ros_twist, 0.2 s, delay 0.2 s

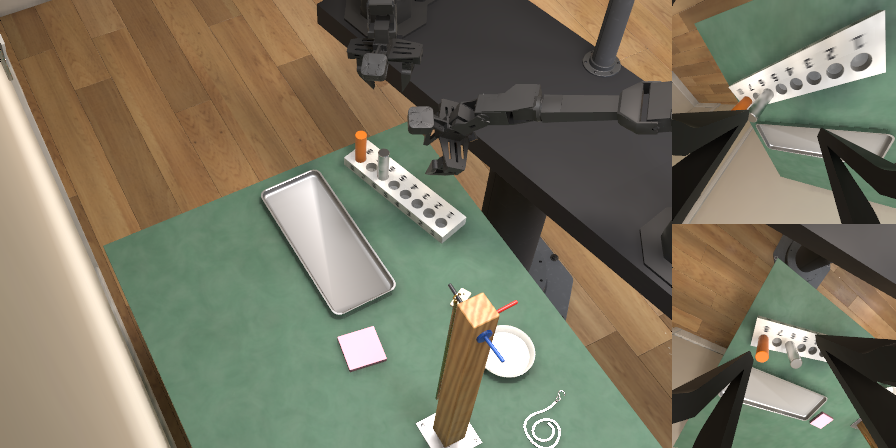R 331 -165 209, 0 14 -99, -60 79 11, 60. L 371 6 166, 23 -42 -88, 61 76 -20, 66. Camera 1226 781 1550, -36 -45 -82, -77 63 -1

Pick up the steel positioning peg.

right_twist: {linear: {x: 0.018, y: -0.012, z: -0.034}, angular: {x: 0.09, y: -0.11, z: 0.60}}
right_gripper: {position: 0.056}
left_twist: {linear: {x: 0.021, y: -0.052, z: -0.027}, angular: {x: -0.27, y: -0.24, z: -0.53}}
left_gripper: {position: 0.066}
